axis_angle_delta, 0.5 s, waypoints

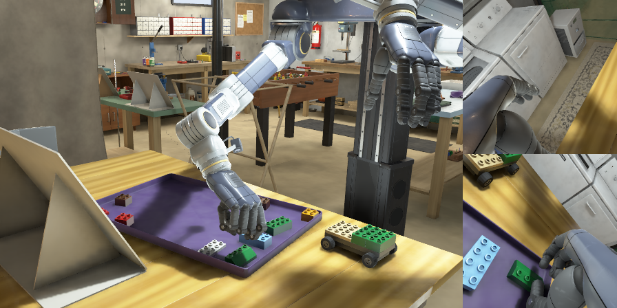R 534 186 1019, 11 5 -99, -32 95 2, 8, tips 17 30 106, 18 64 108, 6 44 74, -10 40 66, -21 39 59. L 406 402 1299, 15 -7 -99, -39 -92 1, 96, tips 15 12 123, 21 -106 124, 4 -106 125, -13 -107 122, -28 -104 102. Base. Camera 1008 854 1426, -54 -80 -27, -83 56 1

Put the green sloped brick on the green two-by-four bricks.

right position: -0.1 0.0 -3.0; rotation: -0.97 -0.25 0.03 0.6; gripper: 0.9; thumb: 0.0 -0.1 0.0; index: 0.0 0.0 0.0; middle: 0.0 0.0 0.0; ring: 0.0 0.0 0.0; little: 0.0 0.0 0.0
left position: 0.0 0.0 0.0; rotation: 0.75 -0.66 0.01 0.1
base: 0.0 0.0 0.0
